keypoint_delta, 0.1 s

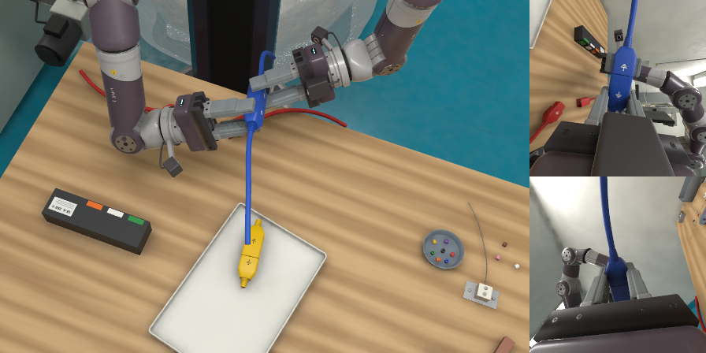R 28 925 572, 94 -34 -2, 32 90 -29, 33. L 44 937 624, -94 25 -24, -32 -90 29, 33. Camera 1163, 5 90 44, 100 -5 0

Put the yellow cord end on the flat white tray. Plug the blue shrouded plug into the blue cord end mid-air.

R499499499492480506507521492 L500500502504510496498492503
